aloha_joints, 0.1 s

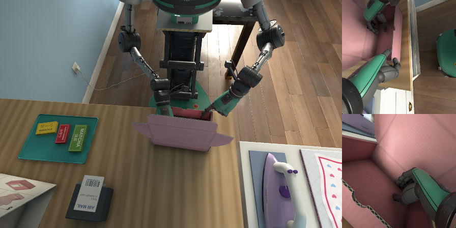R joints 24 12 -38 90 -6 -45 32, 578 -15 830, 36 10 -93, 90 24 37, 29, tips 16 25 124, 21 68 125, 4 69 125, -12 69 122, -28 71 110. L joints 29 39 -27 104 55 -89 -26, 445 205 861, -17 27 -95, -49 81 32, 0, tips 32 -83 88, 27 -143 97, 5 -40 64, -10 -38 59, -21 -38 54. Torso joints 293. Base. Camera 861 28 1551, -47 -6 -88, -10 99 -2
[0.501, 0.676, -0.477, 1.810, 0.964, -1.560, -0.461, 0.00, 0.032, -0.083, 0.088, 0.027, -0.143, 0.097, 0.005, -0.040, 0.064, -0.010, -0.038, 0.059, -0.021, -0.038, 0.054, 0.421, 0.215, -0.664, 1.577, -0.099, -0.787, 0.563, 0.30, 0.016, 0.025, 0.124, 0.021, 0.068, 0.125, 0.004, 0.069, 0.125, -0.012, 0.069, 0.122, -0.028, 0.071, 0.110, 0.293, 0.000, 0.000, 0.000]

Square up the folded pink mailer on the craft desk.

[0.482, 0.675, -0.485, 1.851, 0.952, -1.564, -0.429, 0.00, 0.032, -0.083, 0.088, 0.028, -0.143, 0.098, 0.006, -0.040, 0.064, -0.010, -0.037, 0.059, -0.020, -0.038, 0.054, 0.421, 0.215, -0.664, 1.577, -0.098, -0.787, 0.562, 0.30, 0.015, 0.025, 0.124, 0.021, 0.068, 0.125, 0.004, 0.069, 0.125, -0.012, 0.070, 0.122, -0.027, 0.071, 0.110, 0.294, 0.000, 0.000, 0.000]
